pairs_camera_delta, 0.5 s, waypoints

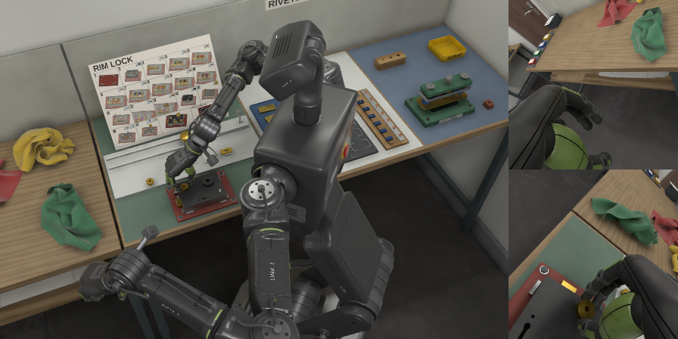R -224 50 1652, 2 65 76, -93 29 -22, 16, tips 14 26 125, 24 59 126, 7 56 125, -10 43 55, -22 42 51. L -320 272 1180, 2 64 77, 92 29 -27, 36, tips 15 -21 125, 24 -72 126, 6 -72 126, -10 -40 66, -22 -39 60. Base. Camera 2169, -2 -65 -76

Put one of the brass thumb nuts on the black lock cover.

R: position x=+0 y=+2 z=+2 rotation rx=+0.4 ry=-0.1 rz=+0.1 grip=-15 thumb thumb_x=+2 thumb_y=+18 thumb_z=-5 index index_x=-2 index_y=-13 index_z=-4 middle middle_x=-1 middle_y=-7 middle_z=-3 ring ring_x=+0 ring_y=-1 ring_z=+0 little little_x=+1 little_y=+0 little_z=+1 | L: position x=+1 y=-1 z=+0 grip=+1 index index_x=+0 index_y=+0 index_z=+0 middle middle_x=+0 middle_y=+0 middle_z=+0 ring ring_x=+0 ring_y=+0 ring_z=+0 little little_x=+0 little_y=+0 little_z=+0 | base forward=+0 left=+0 turn_left=+0.0
